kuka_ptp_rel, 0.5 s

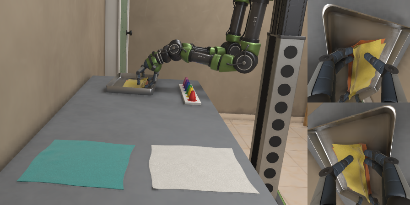R joints -22 -1 98 -35 -40 -140, 589 -79 37, 42 0 -91, -91 5 -42, 25, tips 0 -22 146, 12 21 147, -12 21 147. L joints -18 -2 101 -31 -39 -145, 587 113 38, 42 1 -91, 91 6 42, 25, tips 0 21 146, 12 -20 147, -12 -20 147. Torso joints 675. Base. Camera 398 1665 397, 8 -96 -28, -99 -10 5

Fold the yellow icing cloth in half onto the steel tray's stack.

R: PTP_REL {A1 -0.24, A2 -0.52, A3 2.42, A4 0.95, A5 -1.71, A6 -1.31}
R: GRIP(30.9)
R: SET_thumb({thumb_x 0.0, thumb_y -1.5, thumb_z -0.1})
R: SET_index({index_x 0.0, index_y 1.0, index_z -0.1})
R: SET_middle({middle_x 0.0, middle_y 1.0, middle_z -0.1})
L: PTP_REL {A1 -0.18, A2 -0.55, A3 2.44, A4 0.91, A5 -1.71, A6 -1.23}
L: GRIP(30.8)
L: SET_thumb({thumb_x 0.0, thumb_y 1.6, thumb_z -0.1})
L: SET_index({index_x 0.0, index_y -1.1, index_z 0.0})
L: SET_middle({middle_x 0.0, middle_y -1.0, middle_z 0.0})
